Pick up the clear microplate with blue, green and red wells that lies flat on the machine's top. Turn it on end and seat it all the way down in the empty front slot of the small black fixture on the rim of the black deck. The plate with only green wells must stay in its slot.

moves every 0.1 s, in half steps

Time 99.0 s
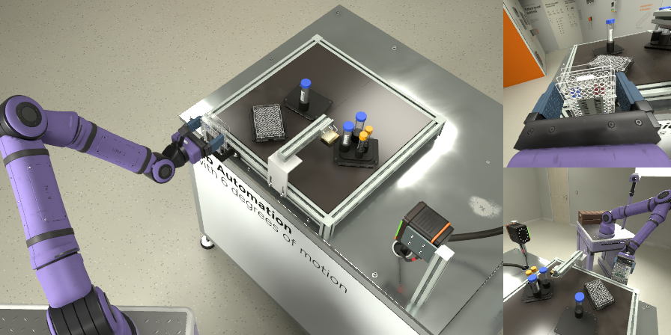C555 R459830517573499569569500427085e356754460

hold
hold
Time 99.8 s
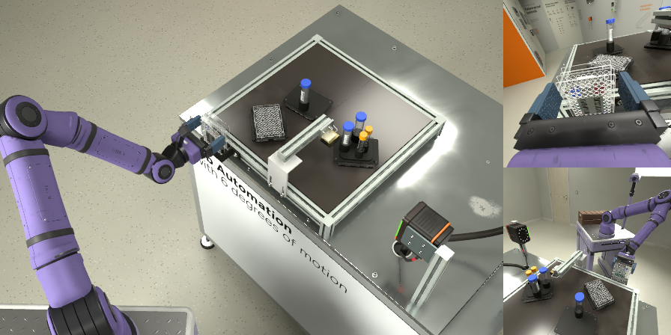C555 R458830516573499569569500427094e355754460

R463494463
R452492452
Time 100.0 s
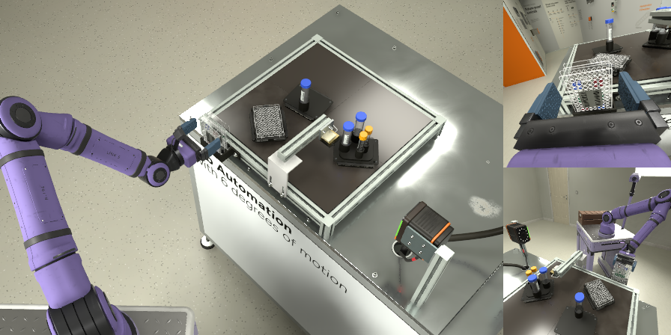C555 R456830514572499569569500428094e352753458

R449488453
R458486459e473476471
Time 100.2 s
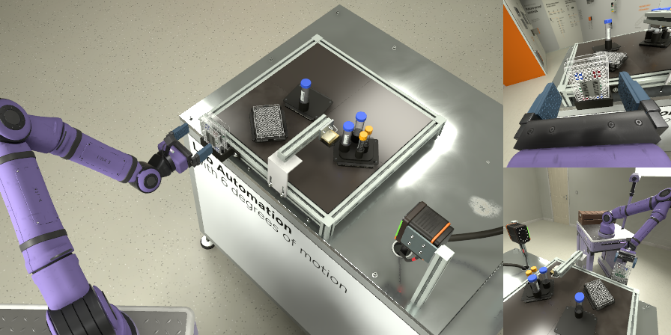C555 R449829507572499569569500428094e347751454

R471488470
R483492483
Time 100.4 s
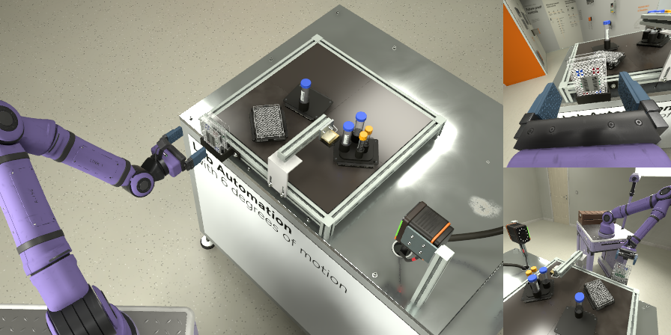C555 R445828504572499569569500428094e345748451

R493496491
hold
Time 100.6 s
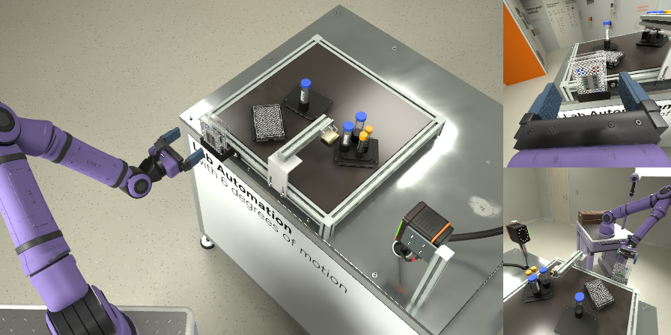C555 R444827503572499569569500428094e344748451

R501498498
hold
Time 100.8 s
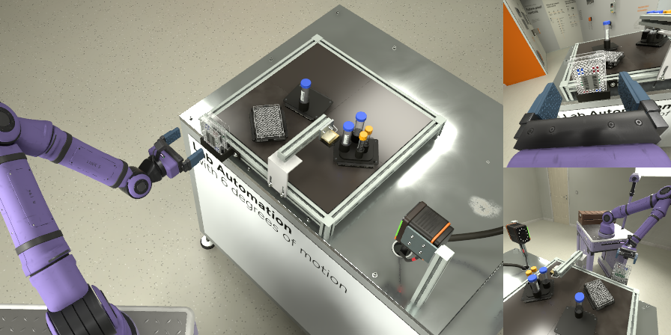C555 R444828503572499569569500428094e344748451

hold
hold
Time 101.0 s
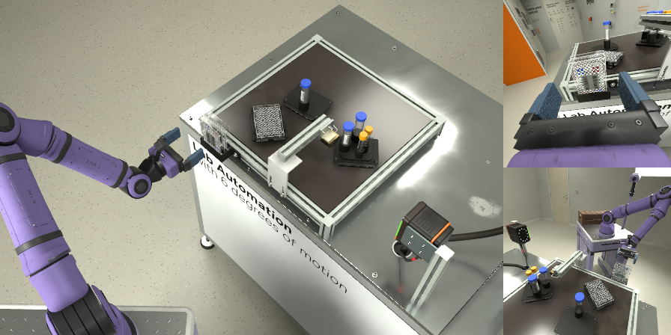C555 R444827503572499569569500428094e344748451

hold
hold
